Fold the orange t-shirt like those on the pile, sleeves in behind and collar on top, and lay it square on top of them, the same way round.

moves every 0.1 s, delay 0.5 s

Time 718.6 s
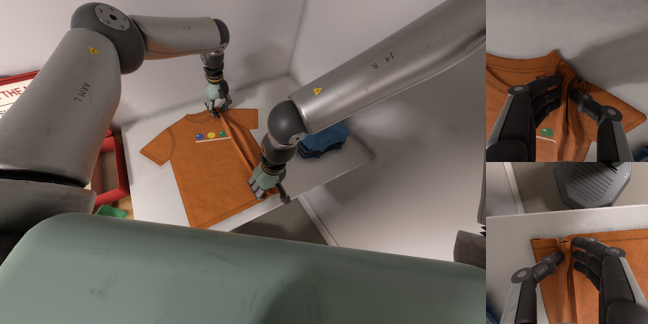C559 R518633304498600499410498457007t500491640i523515645m500515644r477515644e576512308 L474633396498600499591502542005t500508640i523485645m500485644r477486645e444536332

Rt500496503i500502502m500498501 L500503498t500504503i500498502m500501501
R501502499t500495503m500499501r500502502 Lt500504503r500498502
Rt500497502 Lr500499501
Rm500499500r500501501
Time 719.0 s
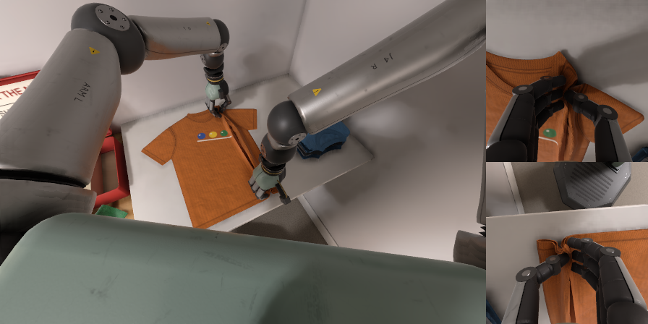C559 R518633304498600499410498457001t500495640i523510644m500514645r477511644e576512308 L474633396498600499591502542001t500506640i523489644m500487645r477490644e444537332

Rt500500501i500500501m500498500r500500501 Lt500501501i500500501m500501500r500501500
Rt500505498i500497499m500495499r500497499 L500503498t500497499i500502500m500504500r500503500
R501502499t500511495i500494498m500492498r500494498 Lt500492496i500505498m500507498r500505498
Rt500515492i500492497m500490497r500492497 Lt500485493i500509497m500510497r500509497
Rt500515492i500493497m500490496r500492497 Lt500485492m500511496r500509496
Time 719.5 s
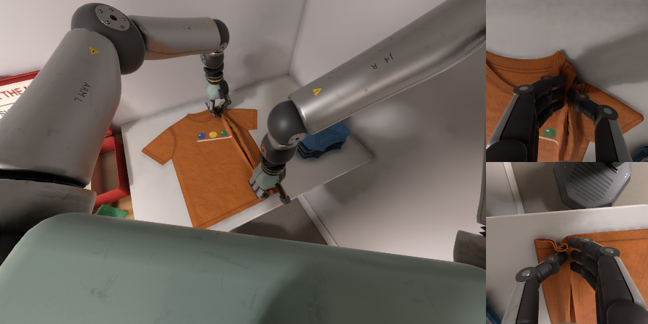C559 R518633304498600499410498457002t500492642i523510645m500512645r477510645e576512308 L474633397498600499591502542002t500508642i523489645m500488646r477490645e444537332

Ri500495498m500489496 Lt500485492i500507498r500507497
Rt500514492 L500502498t500485492m500512496r500506498
R500501499m500488496
L500503498i500504498
R500502499 Lt500485492m500513496
Li500504498
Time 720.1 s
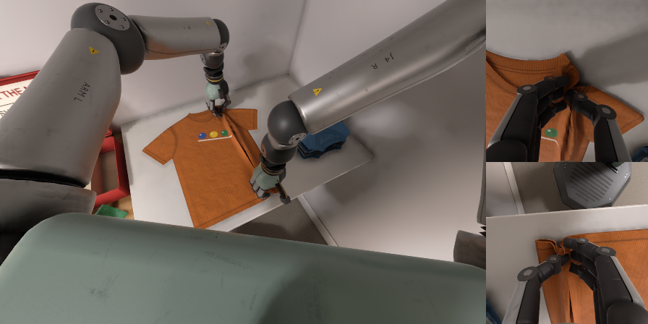C559 R518633304498600499410498457000t500495641i523503642m500512645r477505643e576512308 L474633396498600499591502542000t500506642i523495644m500488646r477496643e444537332

hold
Lr500505498
R500501499 L500502498
R500497499e499498501 L500499498e504500501
R500490499e499490501 L500492498i500504499e504493501
R500482499i500498500m500487496r500496499e500483501 L500482498t500485492i500504499m500514495e503485500
R500475498t500513493r500496499e502478499 L499474498i500504499r500504498e503480500
R500474498e502477498 L499473498e503479500
R500479499i500498500m500485495e501481500 L500478498t500485492m500516495r500504499e504483500
